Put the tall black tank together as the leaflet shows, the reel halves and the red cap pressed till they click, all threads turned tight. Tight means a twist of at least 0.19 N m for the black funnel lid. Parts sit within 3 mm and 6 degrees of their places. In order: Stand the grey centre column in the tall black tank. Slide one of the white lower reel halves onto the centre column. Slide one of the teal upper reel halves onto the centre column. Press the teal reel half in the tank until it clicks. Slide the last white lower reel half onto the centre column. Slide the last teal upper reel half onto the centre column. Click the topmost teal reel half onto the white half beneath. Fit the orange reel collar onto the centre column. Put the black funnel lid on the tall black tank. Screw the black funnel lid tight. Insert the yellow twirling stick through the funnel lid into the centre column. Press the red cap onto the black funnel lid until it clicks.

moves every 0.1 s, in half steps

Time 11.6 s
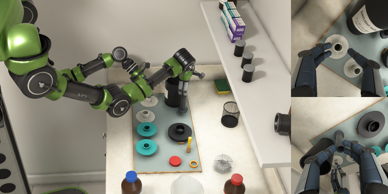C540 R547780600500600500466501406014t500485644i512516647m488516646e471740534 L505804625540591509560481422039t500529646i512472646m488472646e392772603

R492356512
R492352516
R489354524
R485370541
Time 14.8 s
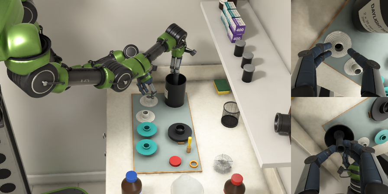C540 R539774626498600496466496406014t500484645i512516646m488516646e472724551 L506808624515599503564492423039t500529646i512472646m488472646e406768608

R497592496 L505522498494500531500
R497566496 L502524496497500521500
R497542496 L501520498497500512500
R495526496 L499516497
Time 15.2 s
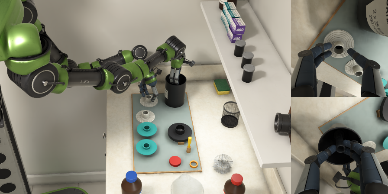C540 R539787626499600496466496406014t500484645i512516646m488516646e471725551 L507812624501600500564500423039t500529646i512472646m488472646e413765610

L499508497499500502500
R497504496 L499504497
hold
hold
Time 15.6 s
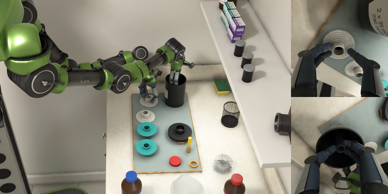C540 R539789626499600496466496406014t500484645i512516646m488516646e471725551 L507813624500600500564500423039t500529646i512472646m488472646e414765610

R497498496
hold
L498498499
hold
Rt500505498i500494498m500495498 Lt500495500i500505500m500505500
R499498497t500499500i500499500m500499500
Rt500499500i500502500m500501500 L500500500t500495500
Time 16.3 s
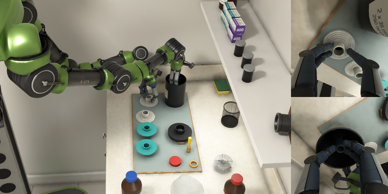C540 R539789626499600496466496406016t500483645i512516647m488516646e471725551 L507813624500600500564500423033t500526646i512475646m488475646e414765610

Rt500498500i500503500m500503500 Lt500495500i500505500m500505500
R497488496i500503500m500503500 Lt500495500i500505500m500505500
R497474496 Lt500495500i500505500m500505500
R497450496t500499500 Lt500499500i500501500m500501500
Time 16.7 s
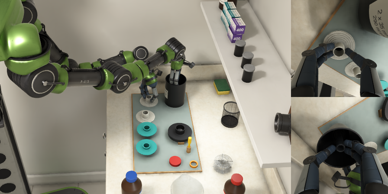C540 R539788626499600496466496406021t500481645i512520647m488519647e472725551 L507814625500600500564500423025t500522646i512480647m488479647e414765610

R497428492t500499500 Lt500494498i500503499m500503499
R500418476t500498500m500501500 Lt500489496i500507498m500507498
R504422449 Lt500486495i500510497m500510497
R510434418 L497488496t500488495
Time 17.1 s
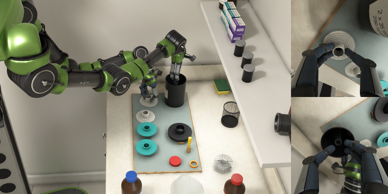C540 R540776623499600496466496406023t500480645i512520647m488520647e471728549 L507814625500600500564500423023t500520645i512480647m488480647e414765610

R514448391t500499501 L497472496t500488495i500511496m500511496
R516462373 L499442497t500488496
R517474362 L499408497
R516484357502500501500 L499378497
